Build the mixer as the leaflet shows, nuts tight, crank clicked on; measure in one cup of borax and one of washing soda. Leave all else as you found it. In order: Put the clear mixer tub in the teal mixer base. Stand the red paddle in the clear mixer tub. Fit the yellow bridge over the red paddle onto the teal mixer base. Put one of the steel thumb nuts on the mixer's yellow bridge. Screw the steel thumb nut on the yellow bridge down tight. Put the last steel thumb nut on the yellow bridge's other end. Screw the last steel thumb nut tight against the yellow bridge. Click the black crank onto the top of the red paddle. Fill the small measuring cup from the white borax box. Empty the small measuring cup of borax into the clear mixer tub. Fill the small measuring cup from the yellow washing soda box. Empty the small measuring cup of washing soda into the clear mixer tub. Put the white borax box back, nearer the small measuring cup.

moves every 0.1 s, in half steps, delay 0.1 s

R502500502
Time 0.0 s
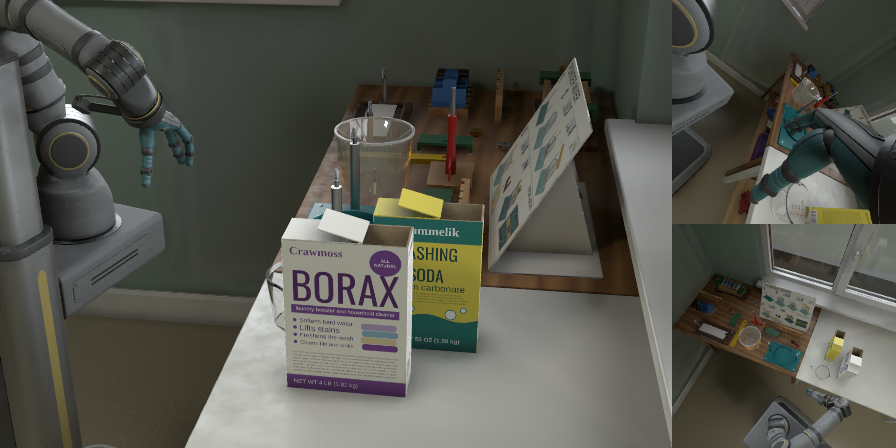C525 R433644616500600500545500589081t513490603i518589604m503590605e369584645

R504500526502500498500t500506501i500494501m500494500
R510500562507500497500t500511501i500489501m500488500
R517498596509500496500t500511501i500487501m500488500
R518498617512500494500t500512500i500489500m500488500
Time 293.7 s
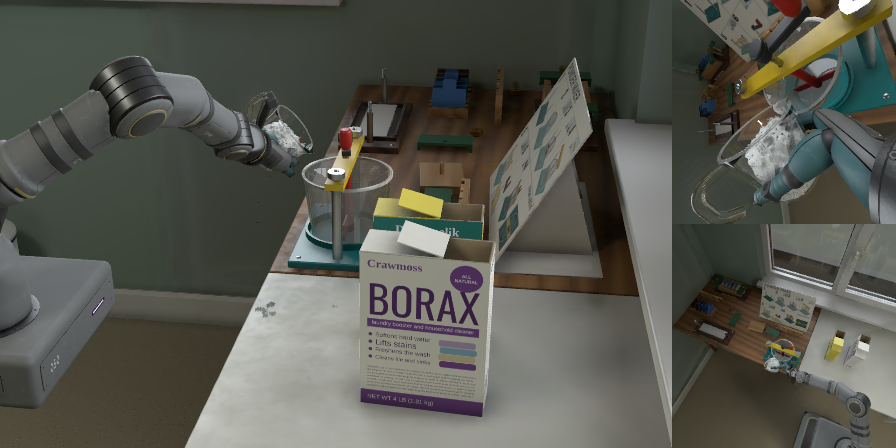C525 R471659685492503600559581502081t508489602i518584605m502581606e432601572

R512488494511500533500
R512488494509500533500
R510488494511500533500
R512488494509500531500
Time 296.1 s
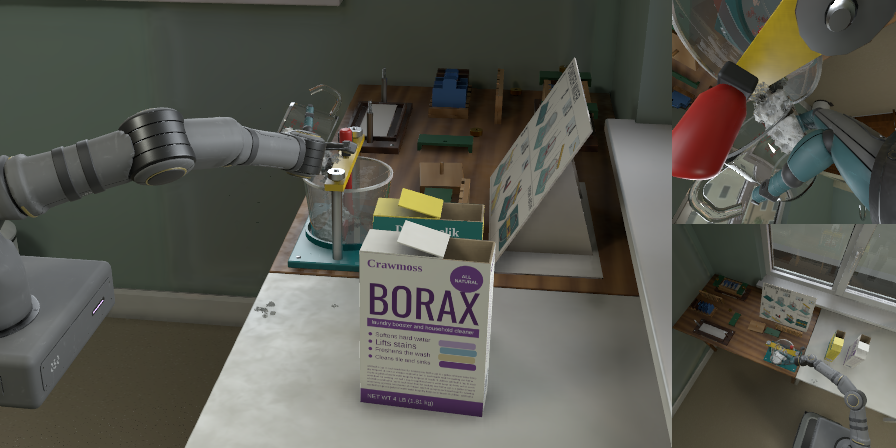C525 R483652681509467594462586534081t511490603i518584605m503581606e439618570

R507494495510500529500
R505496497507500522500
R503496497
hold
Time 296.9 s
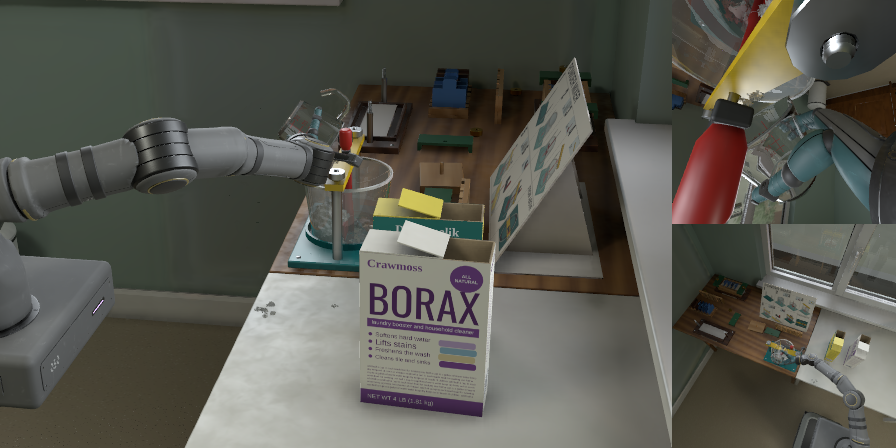C525 R484651680514465593450578537081t511489603i518584605m503581606e440620570

hold
hold
hold
R496498499495500485500
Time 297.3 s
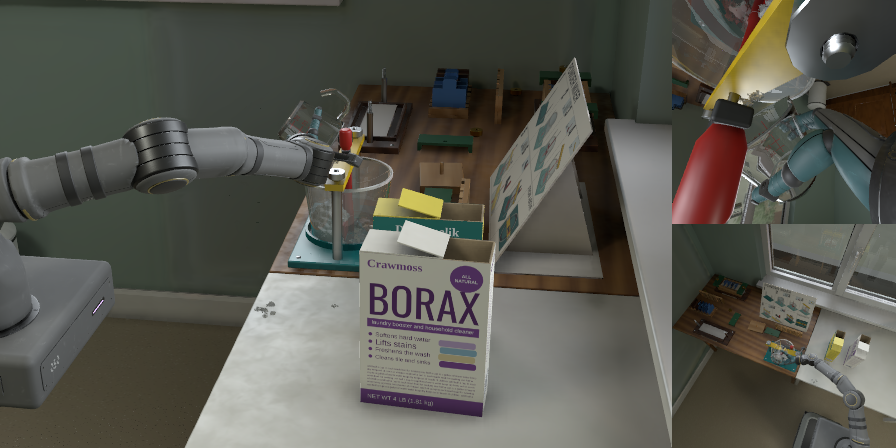C525 R484651680514465593450578537081t511489603i518584605m503581606e440620570

R491498502491500469500
R487500503487500456500
R485500503484500451500
R483502502483500449500
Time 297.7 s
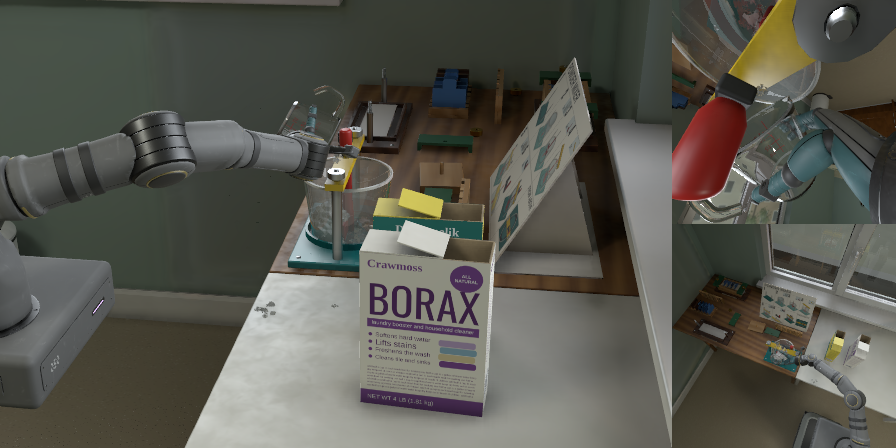C525 R483652681508468594466588533081t511489603i518584605m503581606e439617570

R483502502483500449500
R483504504483500449500
R481506504483500449500
R481506504483500449500
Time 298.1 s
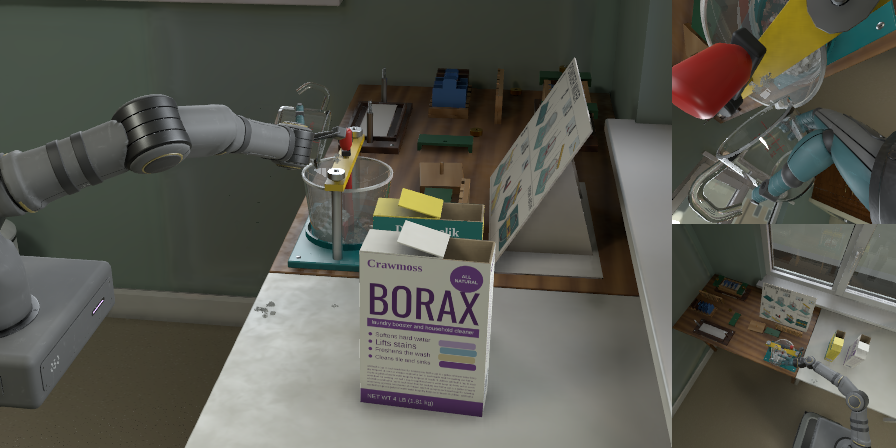C525 R480653682500476597491597524081t511490603i518584605m503581606e438611569

R479506503485500449500
R479506503485498449500
R478508505485498449500
R478508505483500449500
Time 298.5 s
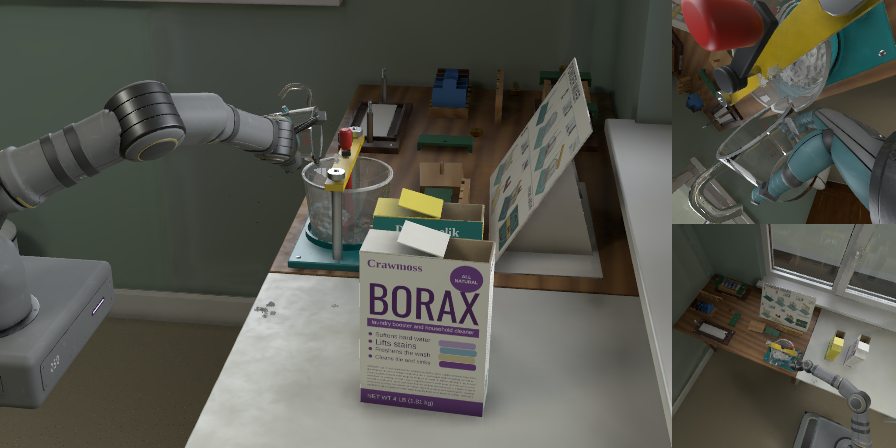C525 R477655683494485599518597516081t511490603i518584605m503581606e436607569

R478508505483500449500
R479508503483500449500
R481508504485500449500
R481508504485500449500
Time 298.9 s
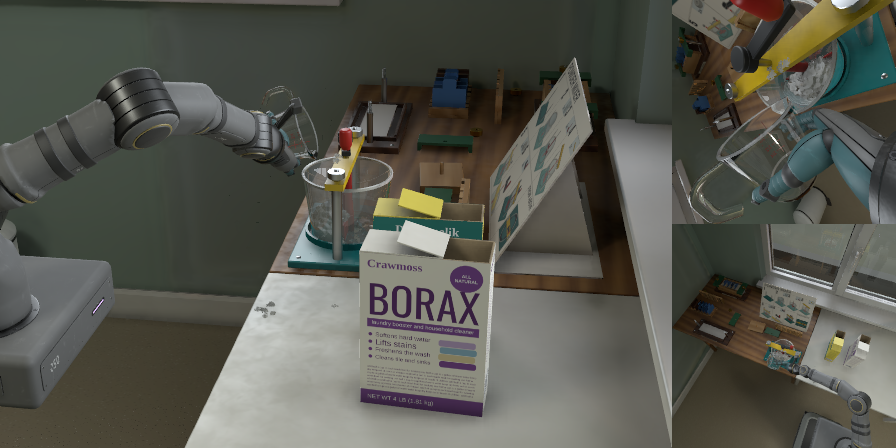C525 R474657684492495600541591508081t511490603i518584605m503581606e434604570

R481510504485500449500t504544502m501476496
R481510504485500449500
R481510504483500449500
R478510505483500449500e474476535
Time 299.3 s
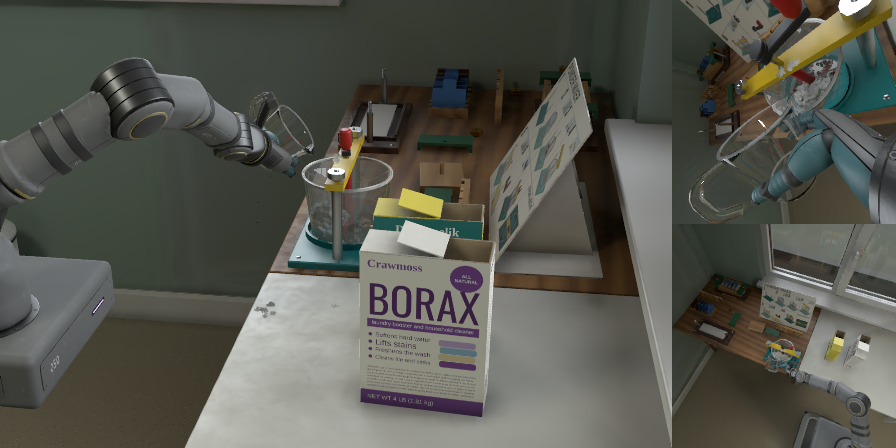C525 R470660685492507599567575500081t511489603i518584605m503581606e432601573

R478512505483500449500e470476540
R476512505485500449500
R476512505485500449500
R477512501485502449500
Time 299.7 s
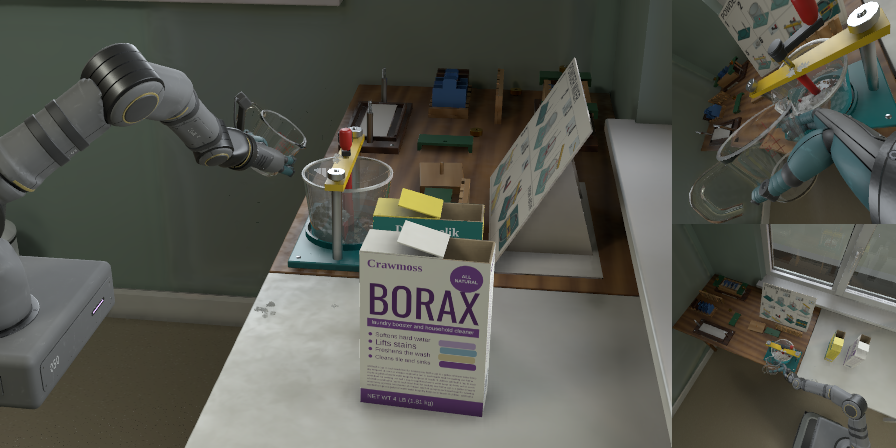C525 R467662686495518598584553494081t511489603i518584605m503581606e428597579

R477512493482504451500
R475514474482512453500
R477512450481520457500
R477510419484530463500
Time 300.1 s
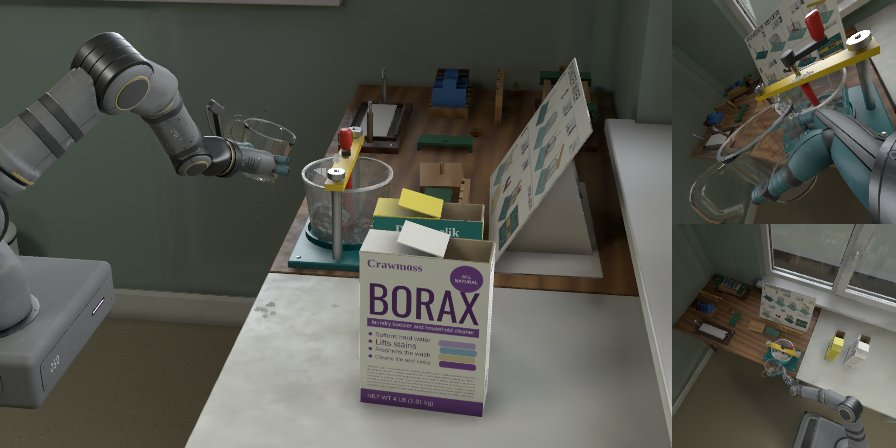C525 R464665683505527596595529486081t511489603i518584605m503581606e423595584

R481508395484538472500
R482506379485544476500
R484506371486546478500
R485508369486548480500
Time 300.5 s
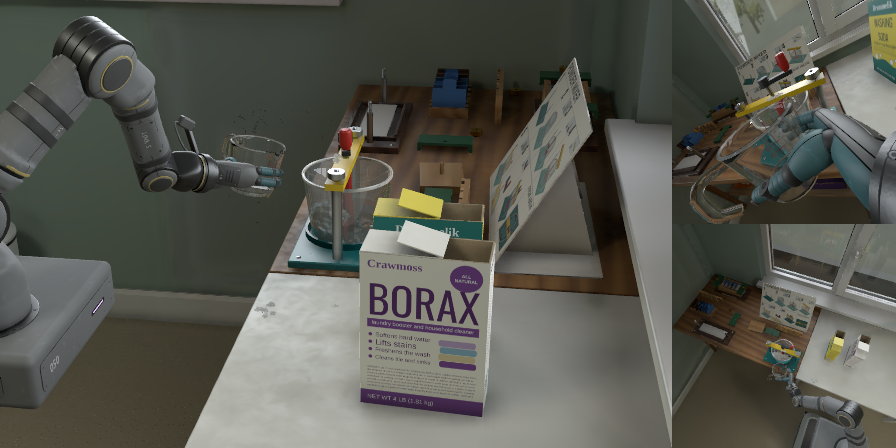C525 R462667667530532590593513465081t511489603i518584605m503581606e417589585

R489510370488548483500
R497514378489550485500
R507520387492548488500
R517526397495546493500
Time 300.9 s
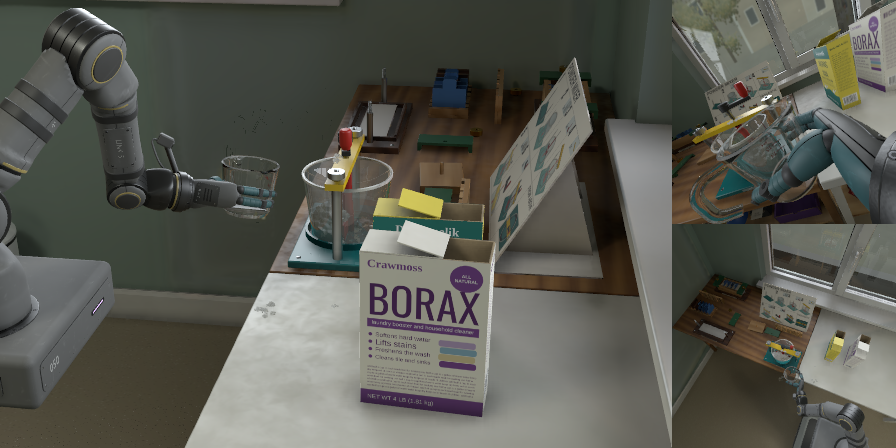C525 R461669647554534577582502442081t511489603i518584605m503581606e416588585

R526532405497546497500
R533534409500544500500
R537534412500544500500
R538534414500544500500
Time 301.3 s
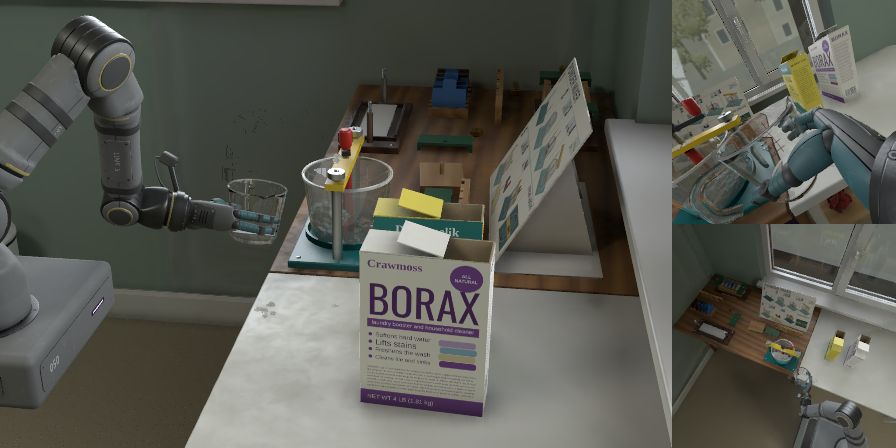C525 R466674633571534562566500425081t511489603i518584605m503581606e419592586

R538534416500544500500
R540534417500544500500
R540534417500544500500
R540534417500544500500
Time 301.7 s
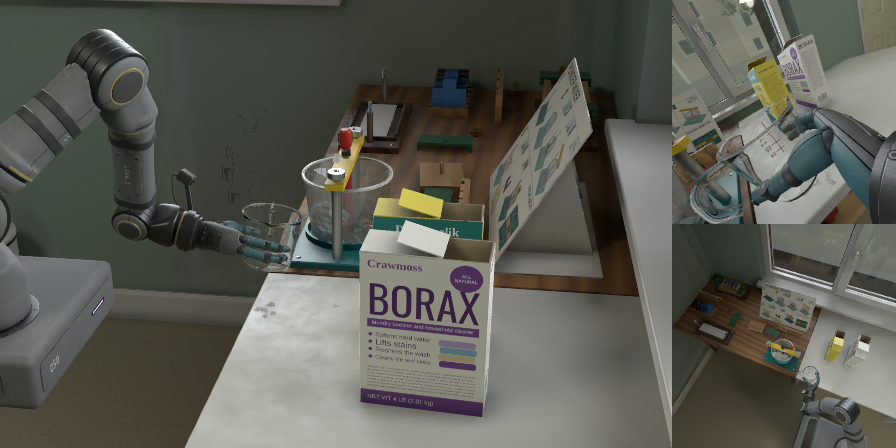C525 R473679619583534544546500411081t511489603i518584605m503581606e423597586

R537534418500542500500
R537532420500542500500
R535528426500538500500
R527522445502528500500
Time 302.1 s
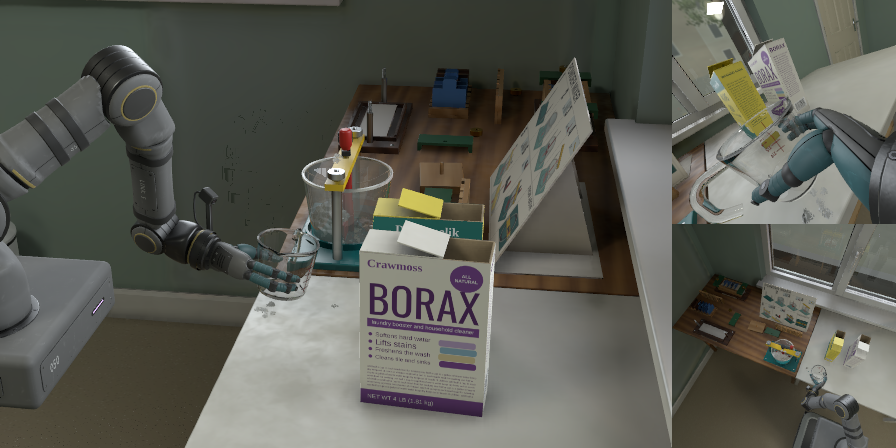C525 R479685607591534524525499403081t511489603i518584605m503581606e427602586

R517514463502518500500
hold
R502500492500504500500
hold
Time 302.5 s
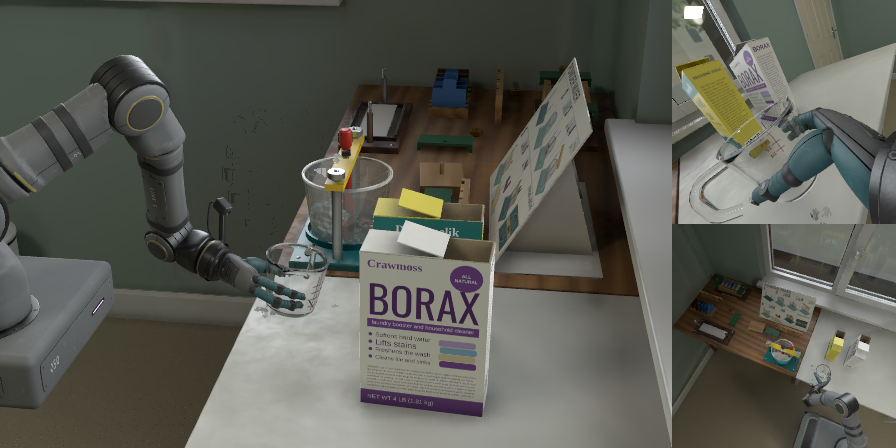C525 R481687602593534517518500402081t511489603i518584605m503581606e429604585

hold
hold
R498500498
R498504498
R498508498
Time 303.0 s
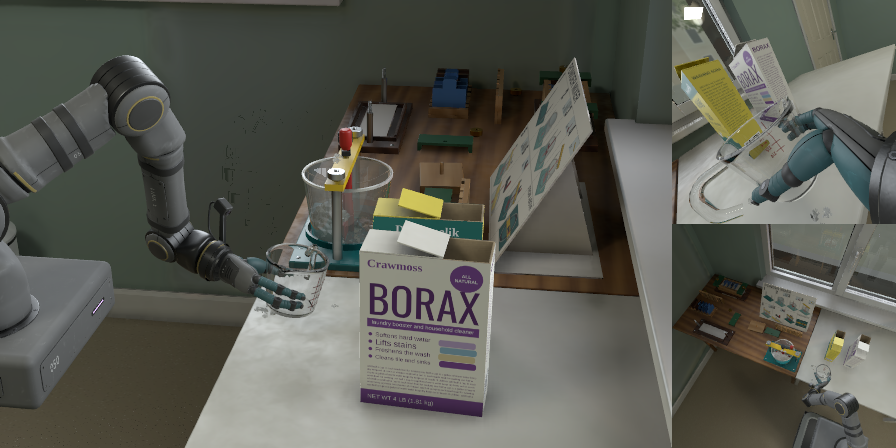C525 R481687602593534516517500402081t511489603i518584605m503581606e429604585

R500512500
R500512500
R500514498
R498514498
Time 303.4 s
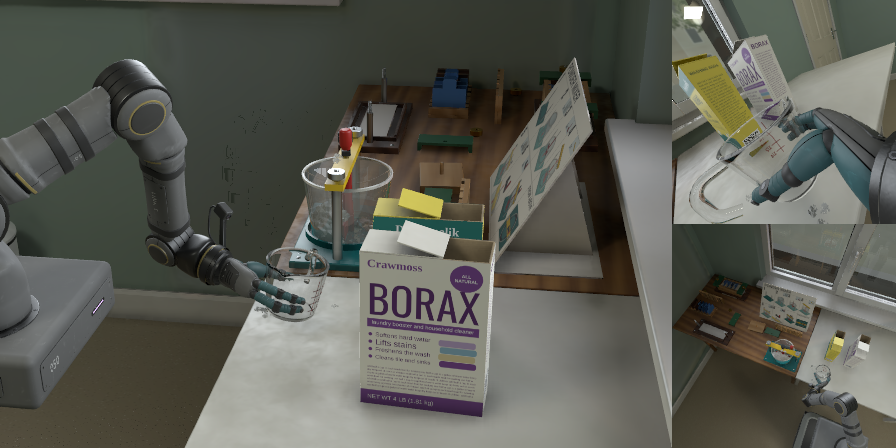C525 R481689602593534516518500402081t511489603i518584605m503581606e429606585

R498514498
R498512498
R498512498
R501512496
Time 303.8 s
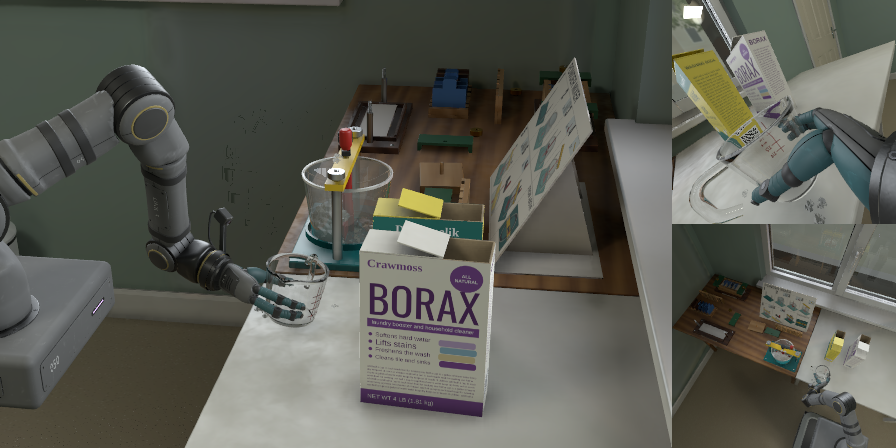C525 R481692602593534516518500402081t511489603i518584605m503581606e430608586

R500514498
R500510498
hold
R500504498
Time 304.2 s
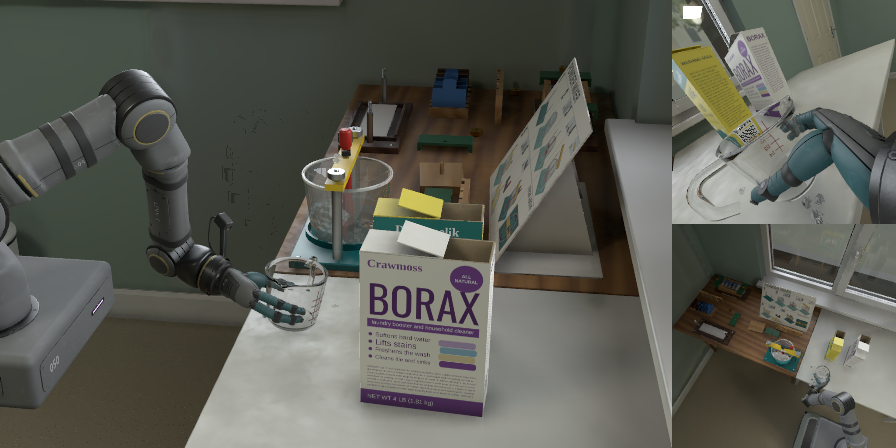C525 R481693602593533516517500402081t513489603i518584605m503581606e431610587

R500496498
hold
hold
hold
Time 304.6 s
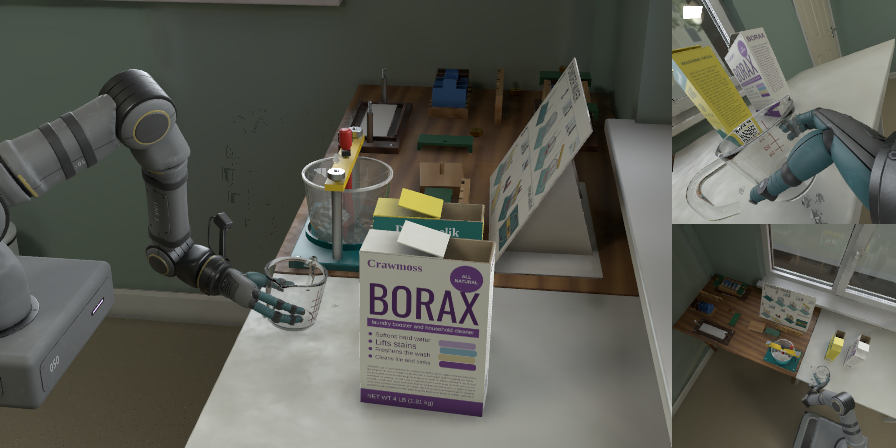C525 R481693602593533516518500402081t513489603i518584605m503581606e430610587

hold
hold
hold
R502500498t500522504i499486502m500488499
Rt501500500i500500501m500499500
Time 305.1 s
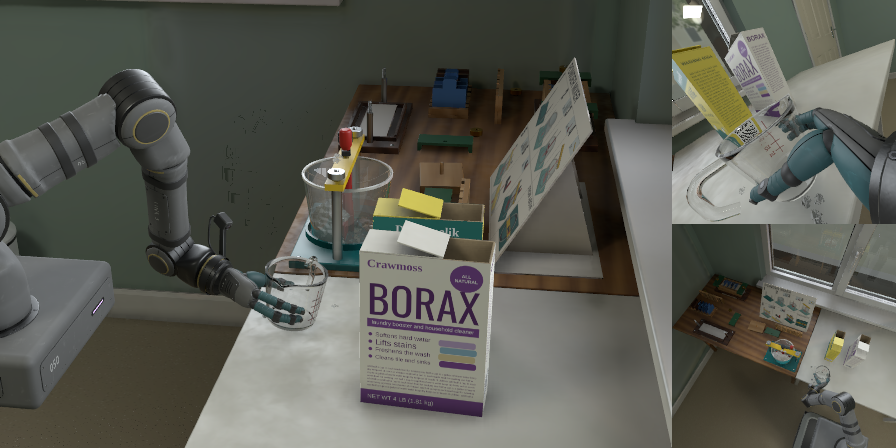C525 R481693602593534516518500402081t513489603i518584605m503581606e430610587

Rt500499499i500501500m500501500
R500500498t500499499i500500501m500501500
Rt500499499i500499500m500502500
Rt501498499i500501500m500503500
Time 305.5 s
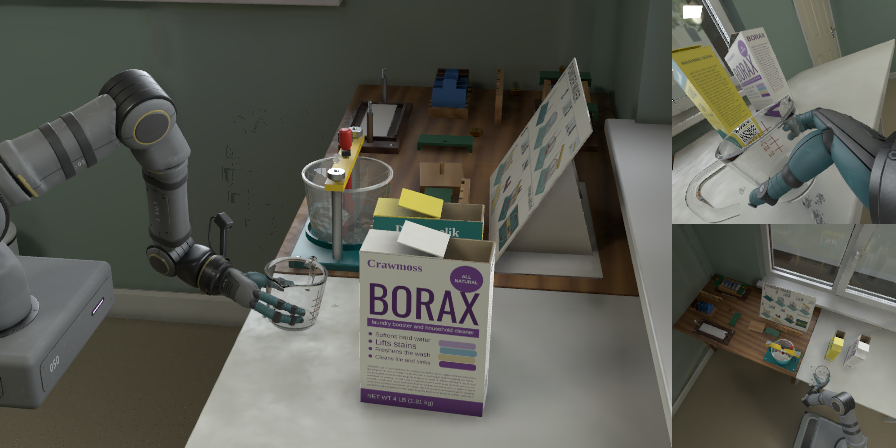C525 R481693602593533516517500402081t512486601i518587604m503583606e430610587

Rt501492496i500511495m500513496
Rt498488492i500516490m500516493
Rt497491494i500512492m500513494
Rt500497497i500505496
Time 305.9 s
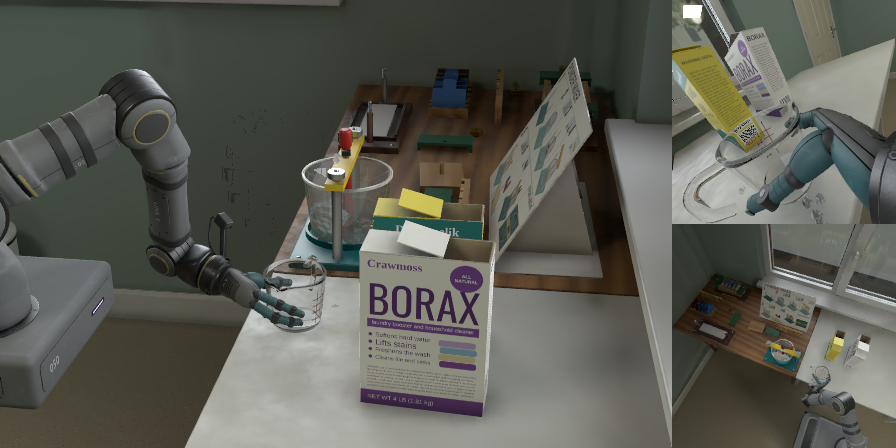C525 R481693602593534516518500402081t513479598i518596601m503594603e430610587

Rt502502501i499500500
Rt502504503i500499501
Ri500499501
hold
R489494495
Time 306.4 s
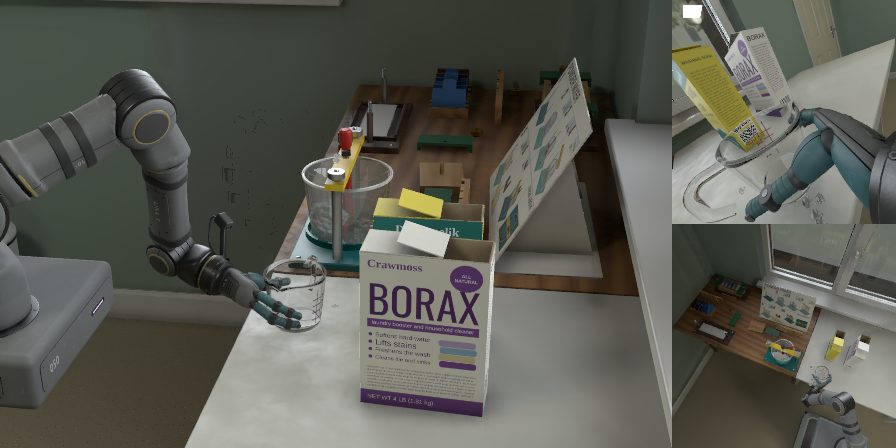C525 R481693602593534516518500402081t513479597i518600597m503600599e430610587

R467484490
R443462487
R425436485
R425408485
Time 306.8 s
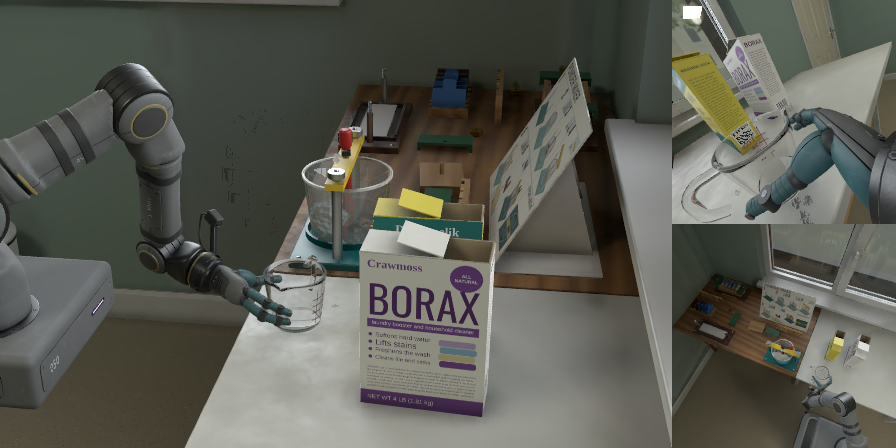C525 R476690601593534516518500402081t513479597i518600597m503600599e430608587

R436382483
R458364484
R487354487
R509350490
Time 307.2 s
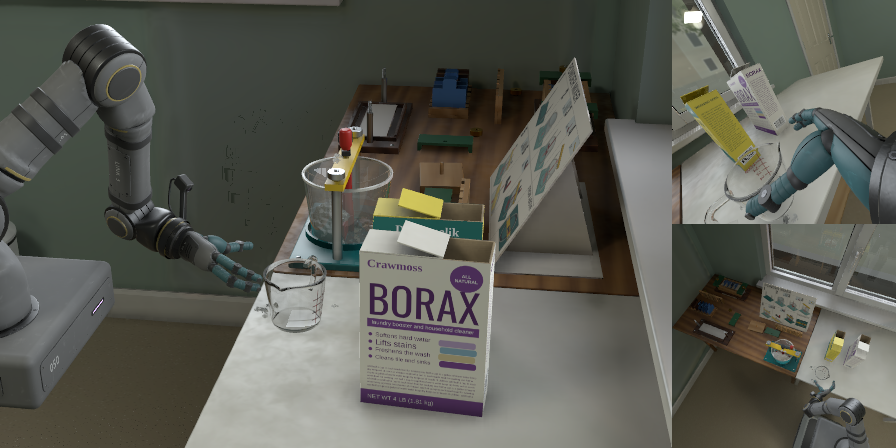C525 R466670599593534517518500402081t513479597i518600597m503600599e419588580

R525348491
R530348493
R532348493
R526372494
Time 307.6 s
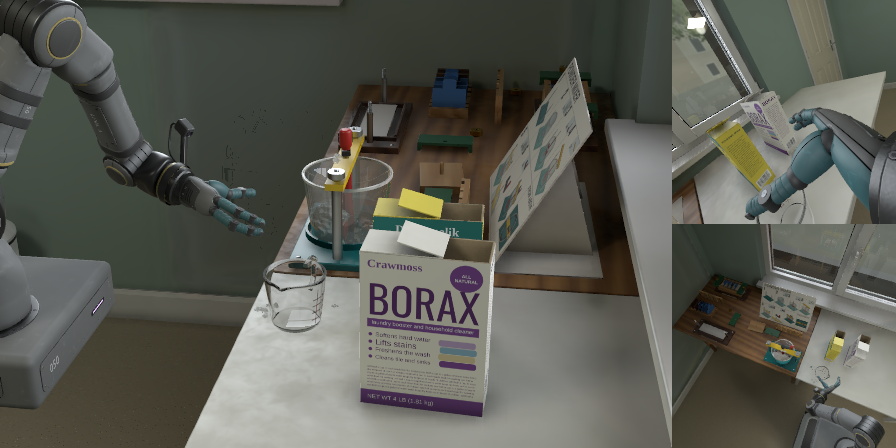C525 R470647598593534516517500402081t513479597i518600597m503600599e402574570

R517416496
R509458496
hold
R502496498
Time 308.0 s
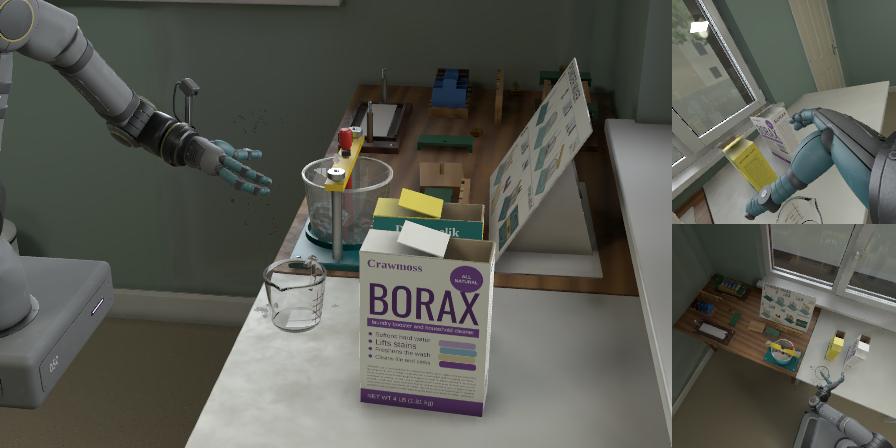C525 R472636597593534516518500402081t513479597i518600597m503600599e393570567

hold
hold
hold
hold
R502500498
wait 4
R503502497498500500500
R510504492494500499500
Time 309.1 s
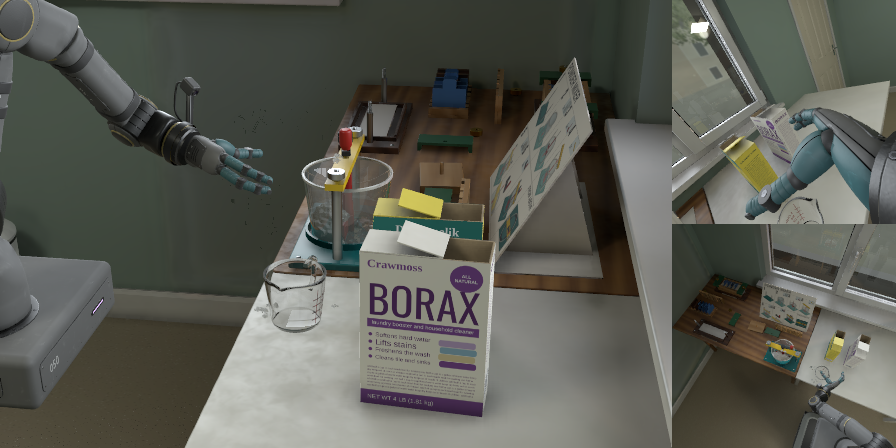C525 R472636598593534516517500402081t513479597i518600597m503600599e394570567

R518510486486498499500
R527516480478496499500
R535524473469494499500e534512514
R544530469459490499500e539518519
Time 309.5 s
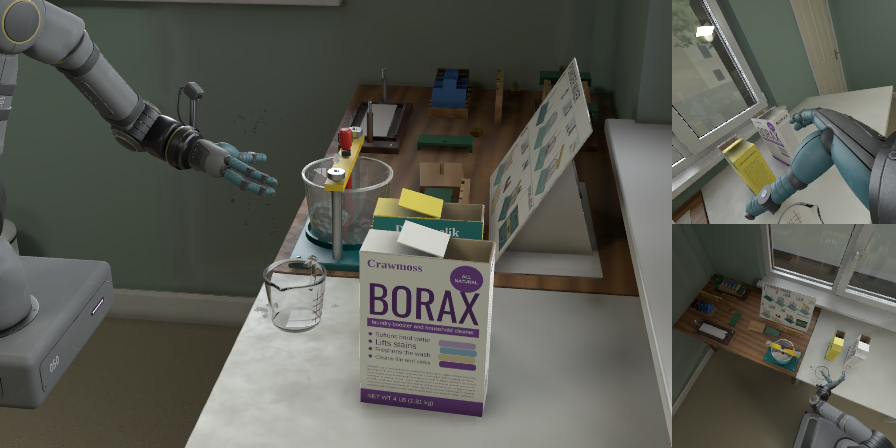C525 R475638596593534515519492402081t513479597i518600597m503600599e398572567

R549538464449486499500e545522529
R552546461437484498500e550530534
R553552457427480498500e554536541
R553556459416476497500e554544549
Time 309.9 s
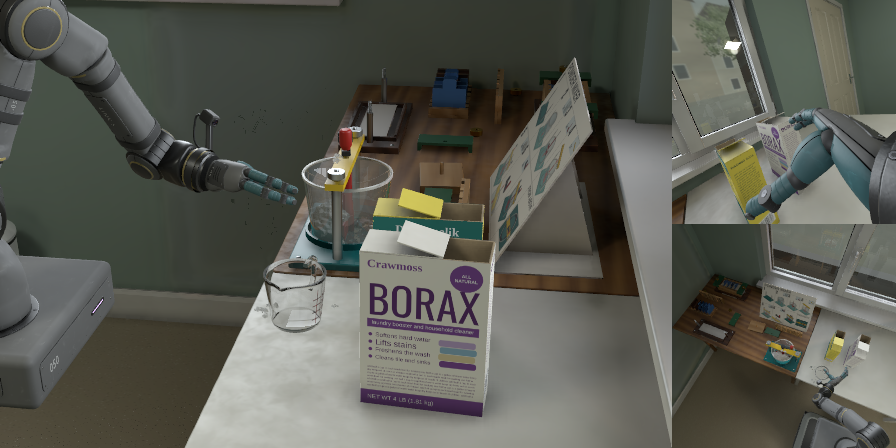C525 R482644590592537511525466409081t513479597i518600597m503600599e405576572

R548556460409470496500e553548557
R543556465400464496500e547554564
R535552471393460494500e539560571
R530548478387454493500e530564577
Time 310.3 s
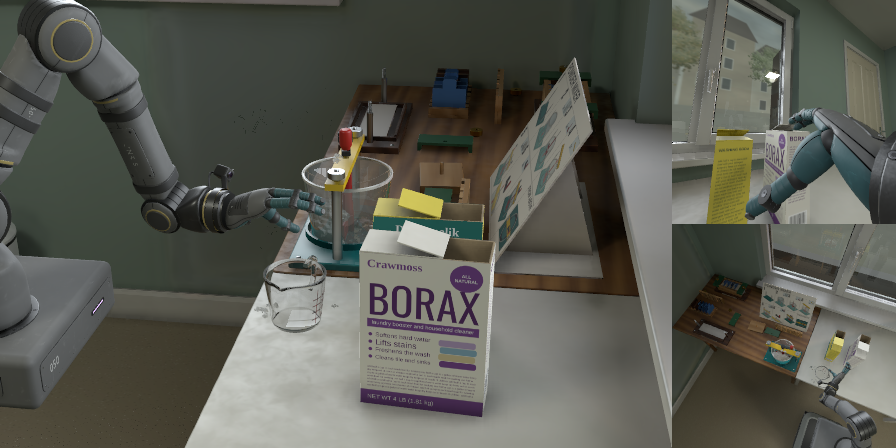C525 R490653584591540507536428441081t513479597i518600597m503600599e413584581

R522540485383450492500e519568580
R514530491381446491500e508570582
R506520499381444489500e496568581
R499510504384442488500e488570579
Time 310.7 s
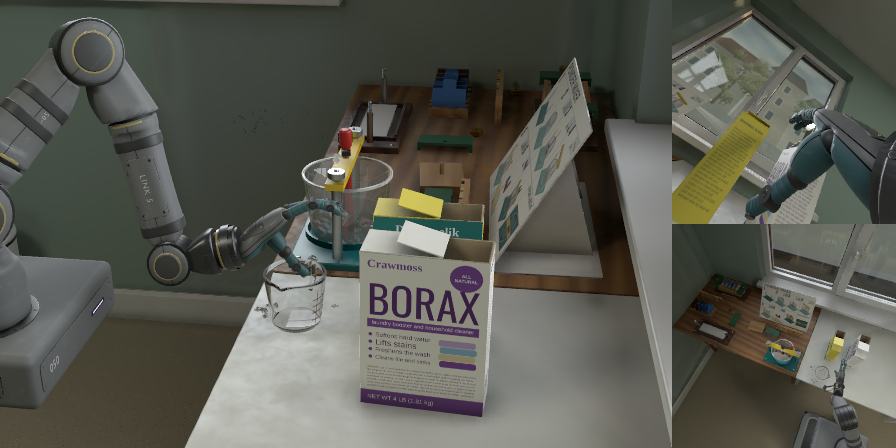C525 R493659582591540506540408505081t513479597i518600597m503600599e415594594

R491502510386442488500e479568573
R487494513392444488500e472564569
R482486516398448487500e465558564
R480478516407452487500e463554555
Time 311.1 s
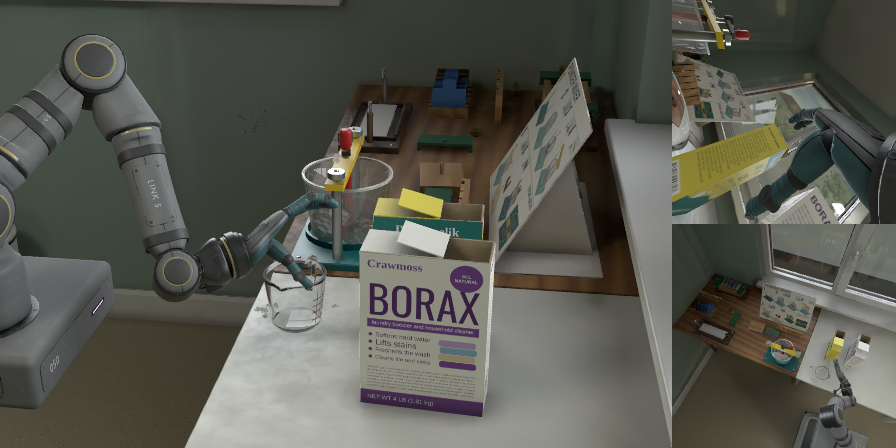C525 R492660584591539510523429567081t513479597i518600598m503600599e411604605

R478474517417456487500e460550550
R478472515427462489500e462544541
R478472515439468490500e463538535
R480476514450474493500
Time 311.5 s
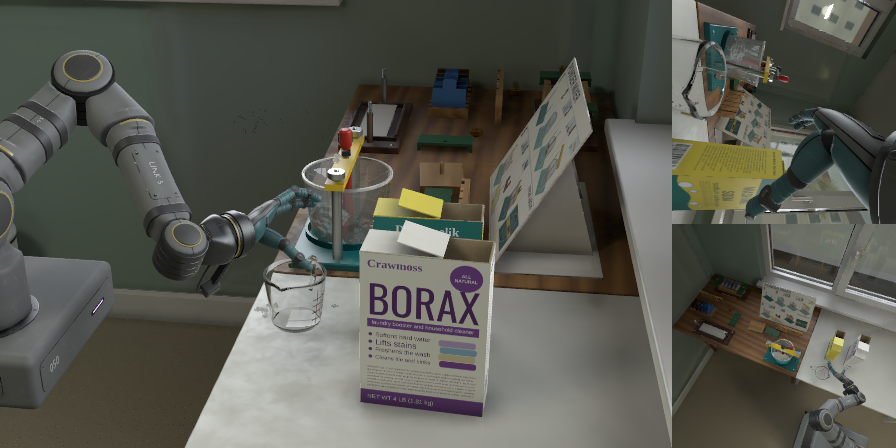C525 R489656587591539514500466594081t513479597i518600597m503600599e405611612

R483480511463480493500
R488486506476486497500
R495492503486492497500
hold
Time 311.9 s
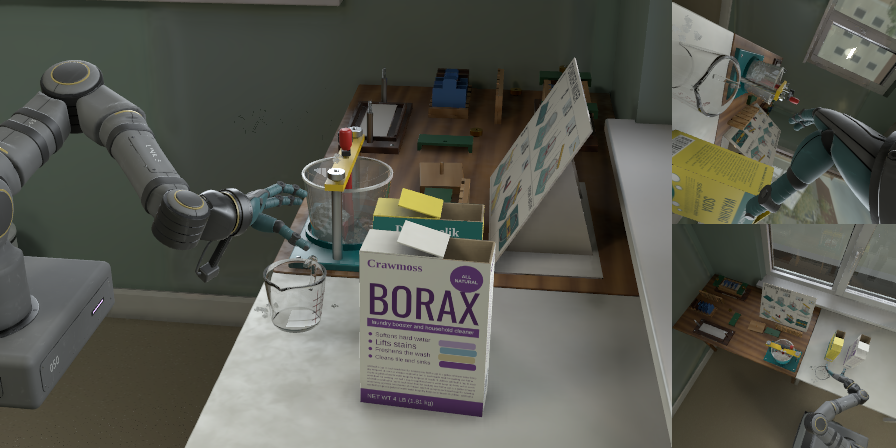C525 R486653589591539516489486598081t513479597i518600597m503600599e402614615

R500498498
hold
hold
hold
R530534495
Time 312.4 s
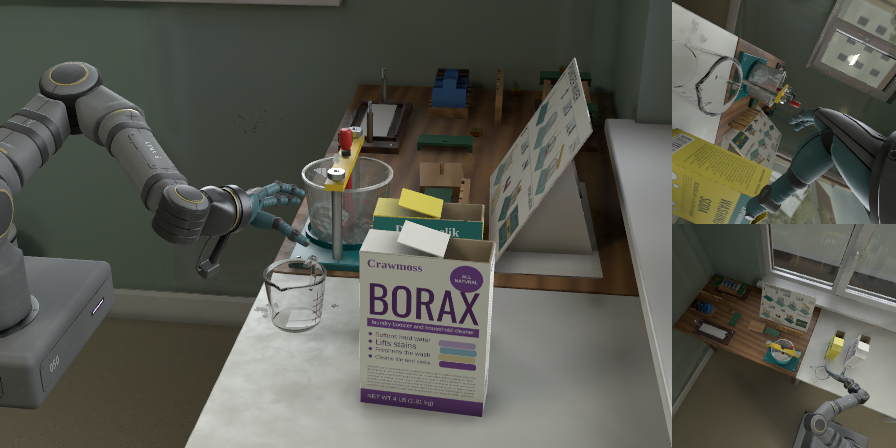C525 R486653589591539516488488599081t513479597i518600598m503600599e402614615

R558570489
R584602484e585556468
R592614482e586568464
R590612484
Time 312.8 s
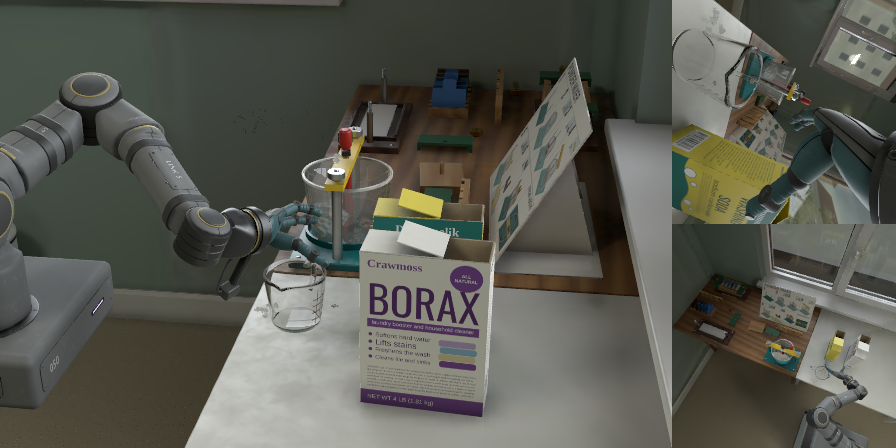C525 R496665588591539516488488598081t513479597i518600598m503600599e412621611

R584604484
R562580488
R541552491
R520526494
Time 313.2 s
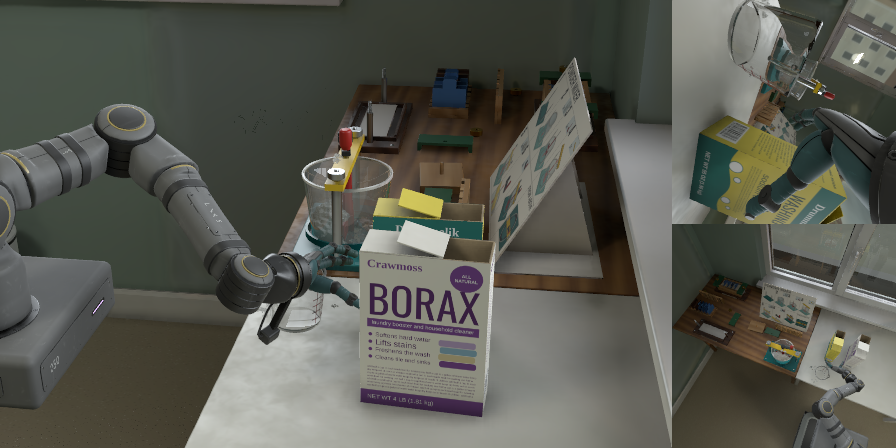C525 R507679586591539516488487598081t513479597i518600598m503600599e422629605

R509510496500502500500
hold
R500500498
hold
hold
